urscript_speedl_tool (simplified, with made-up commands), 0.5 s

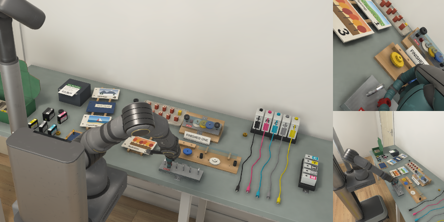R 96 1144 1291, 1 100 0, 29 0 96, 2, tips 15 28 90, 16 47 92, 5 37 53. Base. Camera 1166, 4 56 83, 100 -7 0

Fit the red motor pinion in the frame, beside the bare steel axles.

speedl(in_tool([0.000, 0.000, 0.013, 0.00, 0.00, 0.00]), a=5)
rq_move(255)
set_thumb([0.000, 0.000, 0.000])
set_index([0.000, 0.000, 0.000])
set_middle([0.000, 0.000, 0.000])
set_base([0.000, 0.000, 0.000])
